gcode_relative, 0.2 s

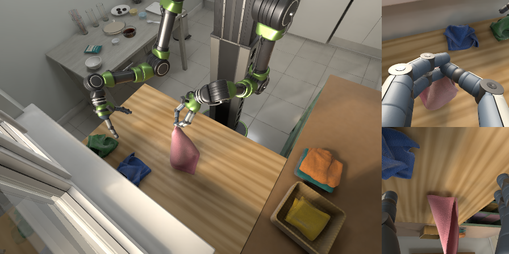R 600 -239 1012, -14 38 -91, -93 -36 0, 126, tips 0 -76 146, 12 74 147, -12 74 147. L 493 47 1109, 75 -24 -62, -35 -94 -5, 0, tips 0 2 140, 12 -3 143, -12 -6 145. Base. Camera 820 407 1833, -40 -35 -85, -57 82 -7

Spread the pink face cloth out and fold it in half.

T2 G91 G1 X0.2 Y3.5 Z10.1 A0.9 B-1.9 C-1.9 S0.0
